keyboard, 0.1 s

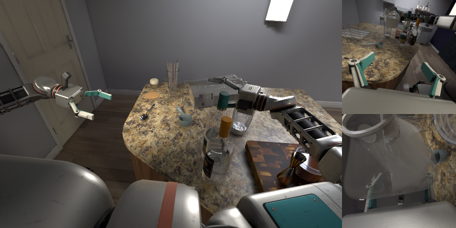R 174 352 648, -79 9 60, 13 99 2, 100. L -293 408 618, 95 26 -17, -17 0 -99, 143. Camera 590, 0 59 81, 100 0 0

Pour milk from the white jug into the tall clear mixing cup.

R> x10
